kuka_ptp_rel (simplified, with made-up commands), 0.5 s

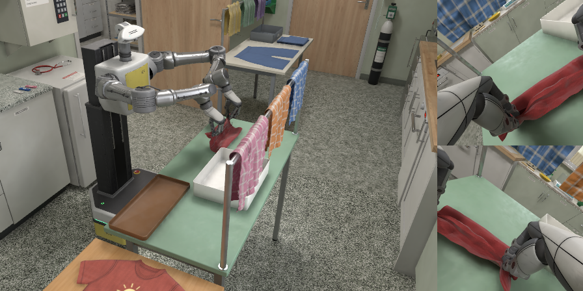R joints 92 51 -80 96 -107 71 -110, 634 -77 904, -13 3 -99, 99 0 -13, 0, tips 17 42 134, 24 53 135, 7 53 136, -11 51 132. L joints 81 57 -77 120 62 -77 84, 638 129 903, -14 -4 -99, -99 0 14, 0, tips 16 -36 135, 26 -50 134, 5 -52 136, -11 -52 132. Torso joints 595. Base. Camera 1291 -1656 1847, -32 80 -51, 92 39 4

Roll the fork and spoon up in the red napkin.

R: PTP_REL {A1 -1.19, A2 -4.26, A3 0.94, A4 -14.66, A5 8.79, A6 1.41, A7 -13.33}
R: GRIP(0.3)
L: PTP_REL {A1 1.99, A2 -4.39, A3 0.82, A4 -12.45, A5 10.39, A6 -0.35, A7 -10.19}
L: GRIP(0.2)
